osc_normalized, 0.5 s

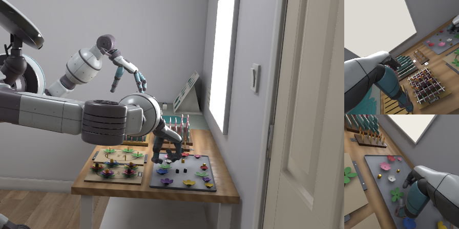R 723 146 29, 0 0 -100, 82 57 0, 24, tips 24 27 133, 25 89 135, 9 54 93. L 501 623 242, 0 0 -100, -100 0 0, 119, tips 21 14 152, 30 -130 154, 6 -130 154. Camera 742 -1548 538, -1 98 -18, 100 2 7

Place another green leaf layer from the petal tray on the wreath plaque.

[0.000, 0.003, -0.057, 0.000, 0.000, 0.000, 0.60, 0.000, 0.000, 0.000, 0.000, 0.000, 0.000, 0.000, 0.000, 0.000, 0.000, 0.000, 0.000, 0.000, 0.000, 0.000, -1.00, 0.000, 0.000, 0.000, 0.000, 0.000, 0.000, 0.000, 0.000, 0.000]
